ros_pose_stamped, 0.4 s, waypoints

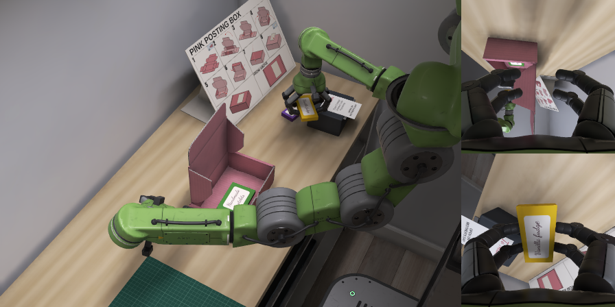R 455 -248 110, 0 -1 -100, 78 63 -1, 45, tips 18 -31 131, 18 30 131, -18 30 131, -18 -30 131. L 567 295 151, 13 -70 -71, 98 18 0, 50, tips 18 33 132, 18 -33 132, -18 -33 132, -18 33 132. Base. Camera 13 943 1287, 34 -58 -74, -86 -51 0
right_pose: {position: {x: 0.4547, y: -0.2480, z: 0.1098}, orientation: {x: -0.431, y: -0.902, z: 0.004, w: 0.001}}
right_gripper: {position: 0.0447}
right_thumb: {thumb_x: 0.0183, thumb_y: -0.0308, thumb_z: 0.1315}
right_index: {index_x: 0.0184, index_y: 0.0300, index_z: 0.1305}
right_middle: {middle_x: -0.0184, middle_y: 0.0303, middle_z: 0.1306}
right_ring: {ring_x: -0.0184, ring_y: -0.0304, ring_z: 0.1310}
left_pose: {position: {x: 0.5672, y: 0.2954, z: 0.1506}, orientation: {x: 0.591, y: 0.709, z: -0.243, w: 0.296}}
left_gripper: {position: 0.0498}
left_thumb: {thumb_x: 0.0184, thumb_y: 0.0328, thumb_z: 0.1318}
left_index: {index_x: 0.0184, index_y: -0.0330, index_z: 0.1316}
left_middle: {middle_x: -0.0184, middle_y: -0.0332, middle_z: 0.1323}
left_ring: {ring_x: -0.0184, ring_y: 0.0330, ring_z: 0.1317}
base: {forward: 0.0000, left: 0.0000, turn_left: 0.000}

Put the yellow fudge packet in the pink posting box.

right_pose: {position: {x: 0.4698, y: -0.1020, z: 0.1098}, orientation: {x: -0.237, y: -0.972, z: 0.001, w: 0.004}}
right_gripper: {position: 0.0302}
right_thumb: {thumb_x: 0.0183, thumb_y: -0.0233, thumb_z: 0.1292}
right_index: {index_x: 0.0184, index_y: 0.0179, index_z: 0.1264}
right_middle: {middle_x: -0.0184, middle_y: 0.0181, middle_z: 0.1269}
right_ring: {ring_x: -0.0184, ring_y: -0.0178, ring_z: 0.1272}
left_pose: {position: {x: 0.5672, y: 0.2956, z: 0.1506}, orientation: {x: 0.592, y: 0.709, z: -0.243, w: 0.296}}
left_gripper: {position: 0.0500}
left_thumb: {thumb_x: 0.0184, thumb_y: 0.0325, thumb_z: 0.1314}
left_index: {index_x: 0.0184, index_y: -0.0328, index_z: 0.1312}
left_middle: {middle_x: -0.0184, middle_y: -0.0336, middle_z: 0.1330}
left_ring: {ring_x: -0.0184, ring_y: 0.0333, ring_z: 0.1318}
